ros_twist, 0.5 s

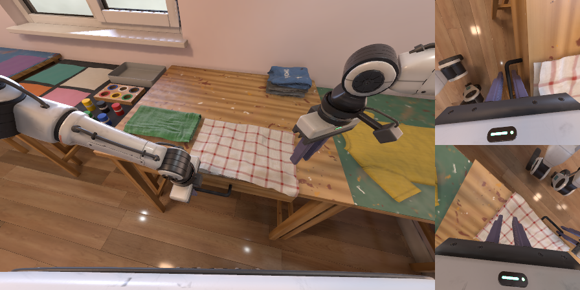R 412 -236 929, 6 -1 -100, -35 94 -4, 28. L 391 88 750, 21 -5 -98, 96 -20 21, 25. Base. Camera 146 1 1304, 63 1 -77, 1 -100 0

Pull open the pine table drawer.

right_twist: {linear: {x: 0.029, y: 0.005, z: 0.000}, angular: {x: -0.04, y: 0.01, z: 0.55}}
right_gripper: {position: 0.028}
left_twist: {linear: {x: 0.006, y: -0.004, z: -0.032}, angular: {x: 0.01, y: 0.01, z: 0.01}}
left_gripper: {position: 0.018}
cmd_vel: {linear: {x: 0.000, y: 0.000}, angular: {z: 0.000}}
